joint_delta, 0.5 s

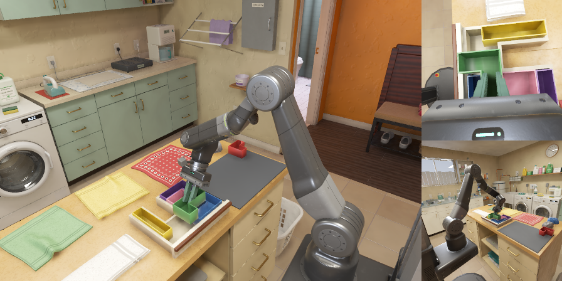R joints 0 39 83 34 60 78, 564 50 96, 5 48 -88, 99 -11 0, 17. Torso joints 468. Camera -8 695 807, 51 -72 -48, -82 -57 -3

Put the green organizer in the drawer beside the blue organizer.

R500506497496503499503
